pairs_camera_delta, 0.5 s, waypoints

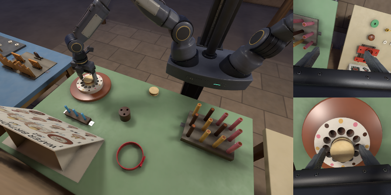R -335 -107 829, -3 62 78, 96 24 -16, 82. L 571 51 434, -3 62 78, 96 24 -16, 110. Base. Camera 659, 3 -62 -78

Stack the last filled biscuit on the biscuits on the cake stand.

R: position x=+6 y=-14 z=-18 rotation rx=-0.1 ry=+0.0 rz=+0.1 | L: rotation rx=-0.1 ry=+0.0 rz=+0.0 | base forward=+0 left=+0 turn_left=+0.0
